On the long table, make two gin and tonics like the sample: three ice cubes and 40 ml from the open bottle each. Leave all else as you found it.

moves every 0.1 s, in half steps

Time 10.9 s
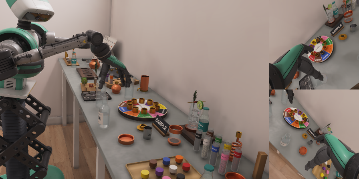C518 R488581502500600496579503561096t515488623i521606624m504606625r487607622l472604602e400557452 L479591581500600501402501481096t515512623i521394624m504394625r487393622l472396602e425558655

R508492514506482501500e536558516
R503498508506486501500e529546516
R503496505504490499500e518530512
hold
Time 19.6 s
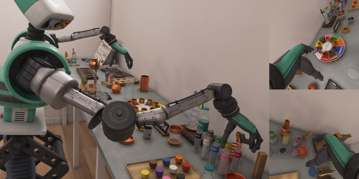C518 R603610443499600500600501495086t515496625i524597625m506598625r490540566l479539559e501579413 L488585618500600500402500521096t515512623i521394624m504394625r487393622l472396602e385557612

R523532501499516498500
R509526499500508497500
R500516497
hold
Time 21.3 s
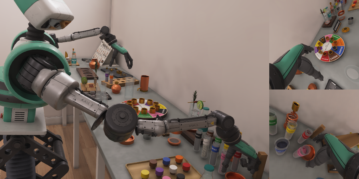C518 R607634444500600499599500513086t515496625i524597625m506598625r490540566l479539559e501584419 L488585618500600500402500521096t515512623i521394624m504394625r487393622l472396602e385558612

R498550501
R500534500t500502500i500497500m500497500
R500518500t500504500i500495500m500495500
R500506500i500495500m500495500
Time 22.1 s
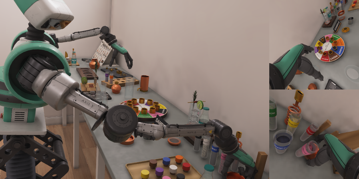C518 R607641444500600499599500513069t515503625i524587625m506588625r490540566l479539559e501586422 L488585618500600500402500521096t515512623i521394624m504394625r487393622l472396602e385557612

Rt500503500i500495500m500495500
Rt500499500i500499500m501500500
Rt500508500i499497500m500497499r500501499
Rt500517500i499493500m500493499r500500497l501500498
Rt501524499i499490500m500490499
Rt501522499i499489500r500500497l501500497
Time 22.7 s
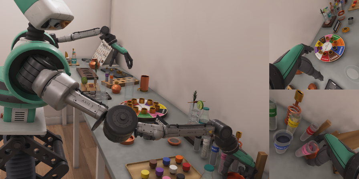C518 R607641444500600499599501513066t515505625i524585625m506586625r490540564l479539558e501586422 L488585618500600500402500521096t515512623i521394624m504394625r487393622l472396602e385557612

Rt501522498i499488499m500488498r500500497
Rr500500497l501500497
Rr500500497
R498498501r500500497l500500498
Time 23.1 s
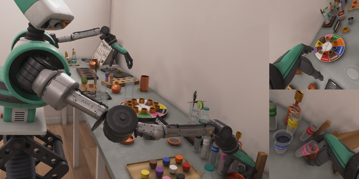C518 R607641444500600499599501513065t515505625i524585625m506585625r491540560l480539554e501586422 L488585618500600500402500521096t515512623i521394624m504394625r487393622l472396602e385557612

hold
Rt501523498r500501498l500501498
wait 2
Rr499501499l500501499
Li501500500r500508501l500502501
Li502500500m501500500r500538496l502520507
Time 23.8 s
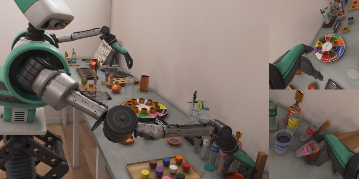C518 R607641444500600499599501513065t515505624i524585625m506585625r490541557l479541552e501586422 L488585618500600500402500521096t515512623i521394624m504394625r488395622l472396603e385557612

Rr500501499l500501499 Li502500500m502500500r502562471l505551498
Lr502552450l507561471
Lr503524452l505539452
Ll502513463
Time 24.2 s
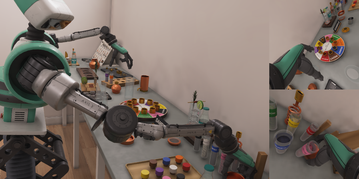C518 R607641444500600499599501513065t515505624i524585625m506585625r490542556l478542551e501586422 L488585618500600500402500521096t515512623i523394624m506394625r490460575l479462577e385557612

Ll500499486
Lr500500498l501500498
R499484498 L502504486t500495501i500508501m500505500l500499497
R501456494 L504512460
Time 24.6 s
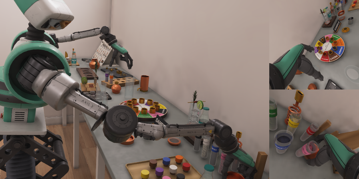C518 R607640444499600499599501513065t515505624i524585625m506585625r490542556l478542551e501586421 L488585617500600500402500521096t515511623i523397625m506395625r490460567l479461562e385558612

R503426490 L509522433500498500500t500496501m500505500
R504404488e508466480 L514530412t500496500m500505500
R503404490e508464484 L517532400500498500500t500492501i500503500m500503500r500500499
R501422492500498500500e507470490 L521534397500498500500t500498500i501500500
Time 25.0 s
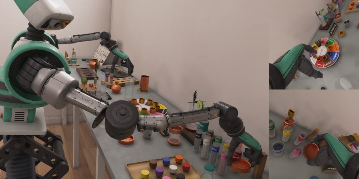C518 R608624442500600499599500513065t515505624i524585625m506585625r490542556l478542551e502580417 L491590602500600500402500520088t515505624i523403625m506401625r490460566l478461560e386559612

R489436495501490502500 L524536399m500501500
R470442499500480500500 L526534398500498500500t500502500
R449442504500472500500 L523534398500496500500
R430442505500466500500 L521534397
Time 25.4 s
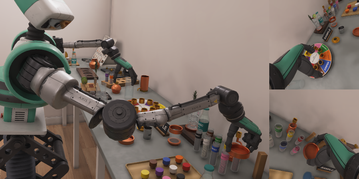C518 R604610442500600499597500523065t515505624i524585625m506585625r490542556l478542551e500578410 L496598580500600501402500518087t515504624i524403625m506402625r490460566l478461560e395562612

R421442509500462500500 L518534397r500500501e557516494
R419446511501460502500 L516534398500498500500
R419450513501460502500 L516532398
R417456514500460503500 L512534396498498501500
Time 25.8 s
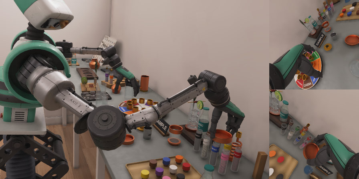C518 R585597444501600499585500552065t515505624i524585625m506585625r490542556l478542551e493578397 L501607555500600501401500517086t515504625i524403625m506402625r490460566l478461560e409567610

R417460517500460503500 L512532396
R419464520501460502500 L509532395500498500500
R423468523501462502500 L508534397e577524460
R431470520501466502500e484488477 L506534398499498498500e575524454
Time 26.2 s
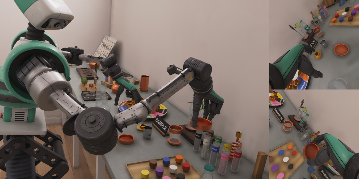C518 R567589448501600499566500575065t515505624i524585625m506585625r490542556l478542551e488577390 L504614532499600500401499515086t515504625i524403625m506402625r490460566l478461560e426573602

R444474515501472502500e487488482 L506534398e572528446
R461480510501480502500e493492490 L506536398500498500500e568530437
R477488506501488502500 L504534409e559528438
L503532424500498500500e545524446
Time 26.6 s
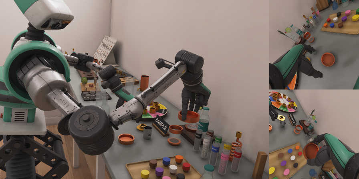C518 R558585451501600499554500584065t515505624i524585625m506585625r490542556l478542551e486575387 L505622510500600500401500514086t515504625i524403625m506402625r490460566l478461560e441579590

R498498501 L501530446
L501526470
L499522491
L499510498
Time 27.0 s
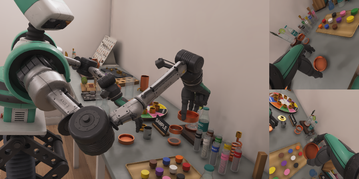C518 R558585451500600500554500584065t515505624i524585625m506585625r490542556l478542551e486575387 L506628502499600500401499513086t515504625i524403625m506402625r490460566l478461560e445583583

hold
hold
hold
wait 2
L500498503
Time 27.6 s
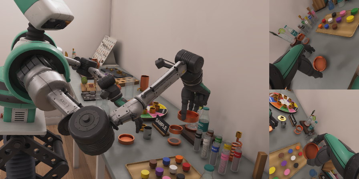C518 R558585451500600500554500584065t515505624i524585625m506585625r490542556l478542551e486575387 L506628502500600500401500513086t515504625i524403625m506402625r490460566l478461560e445583583

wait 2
L498500501
hold
L498502501
L501514504
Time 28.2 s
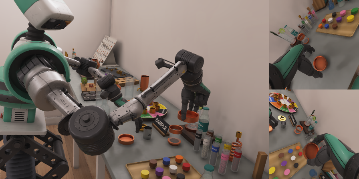C518 R558585451500600500554500584065t515505624i524585625m506585625r490542556l478542551e486575387 L506629503500600500401500513086t515504625i524403625m506402625r490460566l478461560e445583584

L501530509
L500540507
L500540503
L501532502
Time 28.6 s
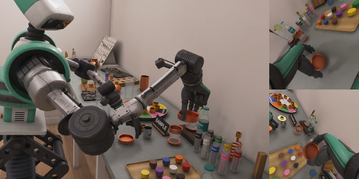C518 R558585451500600500554500584065t515505624i524585625m506585625r490542556l478542551e486575387 L506636504499600500401499513086t515504625i524403625m506402625r490460566l478461560e443586584

L500524500t500498500i500503500m500503500
L499514498t500496500i500505500m500505500
L500506500i500505500m500505500
Lt500496500i500505500m501505500
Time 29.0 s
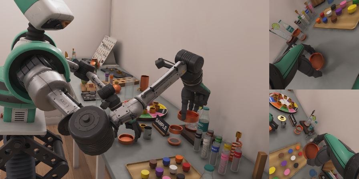C518 R558585451500600500554500584065t515505624i524585625m506585625r490542556l478542551e486575387 L506640504500600500401500513077t515500625i524408625m506408625r490460566l478461560e442588584

Lt500496500i500505500m501505500
Li500505500m500505500
Lt500497500i500505500m500505500
Lt500497500i500505500m500505500
Lt500501500i500501500m500505500
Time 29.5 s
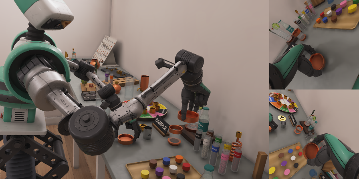C518 R558585451500600500554500584065t515505624i524585625m506585625r490542556l478542551e486575387 L506640504500600500401500513068t515497625i524414625m506414625r490460566l478461560e442588584

Lt500496500i499502500m500502500r500500499
Ri500489500m499489499r500501500 Lt500486500i499506500m500504499r500500497l501500498
Lt501477499i499510500m500508499
Lt501477499i499511500m500509499r500500497l501500497
L498496501t501477498i499513499m500512498r500500497e503492500
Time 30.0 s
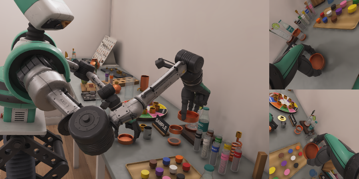C518 R558585451500600500554500584064t515506624i525585626m505586625r490543556l478542551e486575387 L506640504500600500401500513065t515495625i524415625m506415625r490460564l479461558e442588584

L498480501r500500497l501500498e503486505
L497462507r500500497l500500498e501482509
L495452528i499512499r500500497l500500498e490476527
L491450553e474472543
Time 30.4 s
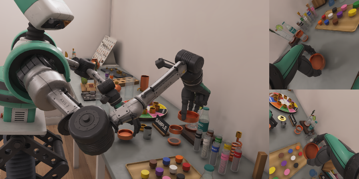C518 R558585451500600500554500584064t515506624i525585626m505586625r490543556l478542551e486575387 L505633507500600500401500513065t515495624i524416625m507415625r490460560l479461554e442584587

L487448575r500499497l500499498e456466558
L485444589500502500500e442460563
L484444592e433460562
L484448592500502500500r499499499l500499498e432462553
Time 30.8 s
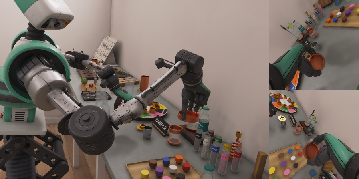C518 R558585451500600500554500584064t515506624i525585626m505586625r490543556l478542551e486575387 L502622525500600500401500514065t515495624i524416625m507415625r490459557l479460552e430576599

L485450594500502500500e427462549
L486452595500502500500e424462541
L488454597500502500500m499511498r500498499l500499500e424464534
L486456598e425466526
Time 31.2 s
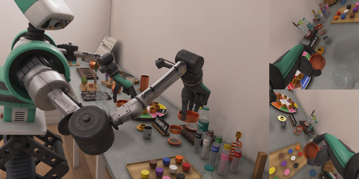C518 R558585451500600500554500584064t515506624i525585626m505586625r490543556l478542551e486575387 L499611546501600500401501515065t515495624i524416625m506415625r490458556l478458551e413568609

L489456599501502502500
L492456599
L489458599500502500500
L489458599
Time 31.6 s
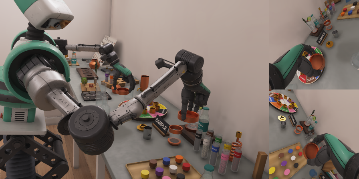C518 R558585451500600500554500584064t515506624i525585626m505586625r490543556l478542551e486575387 L496602567500600500401500517065t515495624i524416625m506415625r490457556l478458551e398562612

Ri498489499m501489498 L490458600500502500500
L490458597500504500500
L489456596
L488454597
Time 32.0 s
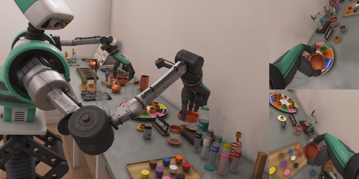C518 R558585451500600500554500584064t515506624i524585626m506586625r490543556l478542551e486575387 L494593589500600499402500519065t515495624i524416625m506415625r490457556l478458551e389559612

L486450595502502499500
L485450594
L486454584501502502500
L488460570501502502500
